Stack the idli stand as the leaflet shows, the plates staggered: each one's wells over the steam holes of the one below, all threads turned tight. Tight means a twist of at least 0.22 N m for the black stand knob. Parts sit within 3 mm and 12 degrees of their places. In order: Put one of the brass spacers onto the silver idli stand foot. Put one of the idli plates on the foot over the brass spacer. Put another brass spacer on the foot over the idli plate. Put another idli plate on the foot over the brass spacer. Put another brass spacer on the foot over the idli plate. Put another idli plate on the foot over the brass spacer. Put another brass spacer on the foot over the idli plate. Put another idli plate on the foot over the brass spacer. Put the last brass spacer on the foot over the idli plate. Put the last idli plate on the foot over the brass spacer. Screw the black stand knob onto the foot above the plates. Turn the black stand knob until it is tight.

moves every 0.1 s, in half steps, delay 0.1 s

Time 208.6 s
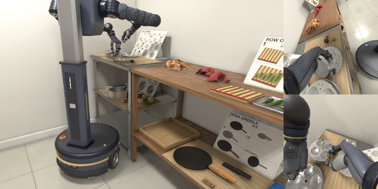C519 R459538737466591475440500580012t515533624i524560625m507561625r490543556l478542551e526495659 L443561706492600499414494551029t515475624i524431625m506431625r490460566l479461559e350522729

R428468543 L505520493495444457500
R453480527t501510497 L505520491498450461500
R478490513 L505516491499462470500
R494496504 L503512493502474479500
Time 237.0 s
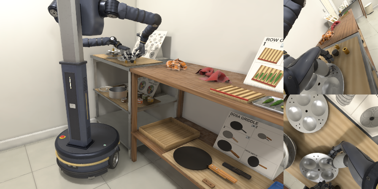C519 R486572722429561463540577549000t515540624i523555625m507555626r490540565l479539559e528495653 L472574692530594483418535546013t516463623i524436626m507435626r490460565l479461559e361542708

Rt505534481r500500497l501501497 Lt499516503
Rm497480488r500500497l501501498 Lt499517502
Rr500500497l500500498 L496504500t499517502
Rm498481489r500501497l500500498 L494488489t499518502
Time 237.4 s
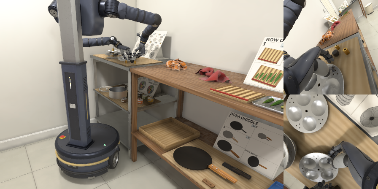C519 R486572722429561463540577549000t516541624i525553624m506554626r490540561l479540555e528495653 L473574692530594483419535546016t515466623i524436626m507435626r490460566l479461560e361542708

R499494502 L489468472
R500478500r500501497l500501498 L477448444t500506501
R500462500 L453442433t501492500
R496452500497500501500 L413460458t501489499
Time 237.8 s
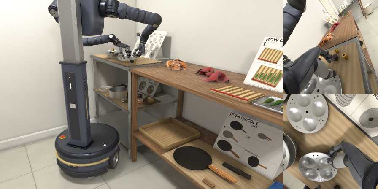C519 R486570722429561463541577549000t516541624i525554625m508554626r490541558l479540553e528494653 L470567686530594483418534546033t514483625i524436626m507435626r490460566l479461560e359542709

R489446506495500502500t504535480i495485493m497480488r500501499l500501499 L381478493t501490499
R479438520490500503500t504536478i495484492m497479487 L368490514t500495499
R470434529484500502500r500501499l500501499 L368494520
R466432534481500504500t504536479r499501499e481476555 L375494518
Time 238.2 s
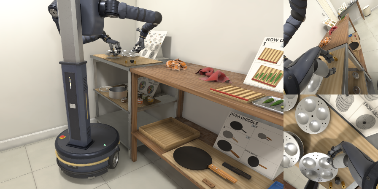C519 R484558724429559461540579546000t516541624i526553624m506554626r490542557l478541551e528490654 L447561681530594484418534546022t515472625i524436626m507435626r490460566l479461560e337543710

R463430535481502504500i491486493 L389494515
R460426536479502505500 L417496511
R460428536479502505500 L446498507
R471442532481502504500i500482492m499481489r500501500 L476500506
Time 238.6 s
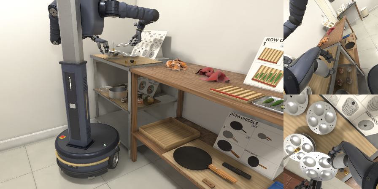C519 R474540732427550453538587532000t517541624i518555625m505552625r489542556l478542551e521484671 L421560685530594483418534546021t515471624i524436626m507435626r490460566l479461560e310536708

R481462521489500502500i502480490m499484490
R491482507495500502500t498535479i499477489m499490494
Rt495536479i494479490m499491495
R500498500
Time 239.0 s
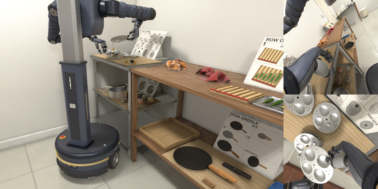C519 R471533736426545450538589525000t523542624i525556625m507546623r490543556l478542551e518483675 L420560685530594483418534546021t515471624i524436626m507435626r490460566l479461560e309535708

Rt493536479m498493496
hold
hold
R511500487502496501500t494536479m501490494
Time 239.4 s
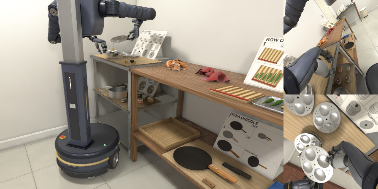C519 R471533736426545450538589525000t521542624i524556625m504547623r490543556l478542551e518483675 L420560685530594483418534546021t515471624i524436626m507435626r490460566l479461560e309535708

R523500473506494500500
R529504468510490502500
R534512468512486502500
R539526472515484501500t493535479m499490494e522502459
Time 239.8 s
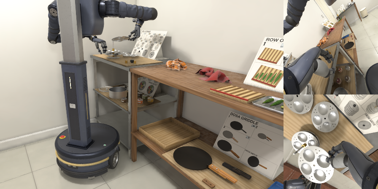C519 R475534732428548449536588531000t521542624i524556625m506548624r490543556l478542551e522483670 L420560685530594483418534546021t515471624i524436626m507435626r490460566l479461560e309535708

R540536475518480503500
R542540475520480503500t492535478m499490493
R542544475520480503500t493535479m501488492
R536548478518482505500
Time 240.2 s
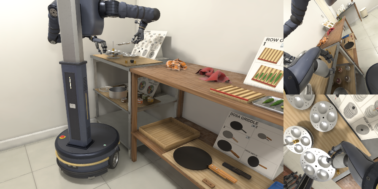C519 R484541726435554446529583547000t519542624i524556625m504550625r490543556l478542551e526485661 L420560685530594483418534546021t515471624i524436626m507435626r490460566l479461560e309536708

R526554482513486505500t492535479m497488493
R517560489509490504500
R508564495506494502500
R503566497504496501500
